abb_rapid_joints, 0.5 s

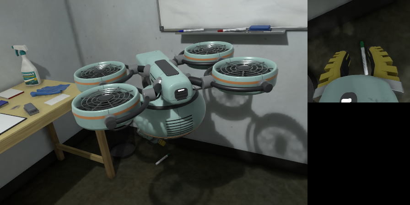R joints 18 -1 -16 14 -85 -16 91, 530 -38 158, 32 -53 -78, -86 -51 -1, 39. Torso joints 130. Camera -1059 260 1273, 88 -16 -44, -24 -96 -13
MoveAbsJ [17.8,-0.5,-16.0,13.6,-84.6,-16.5,91.2], vmax, fine, tool0;
g_MoveTo 38.5;
Set_torso [130.0];

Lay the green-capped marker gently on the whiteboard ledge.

MoveAbsJ [18.0,-0.8,-16.3,13.9,-84.8,-16.5,90.2], vmax, fine, tool0;
g_MoveTo 37.1;
Set_torso [76.5];
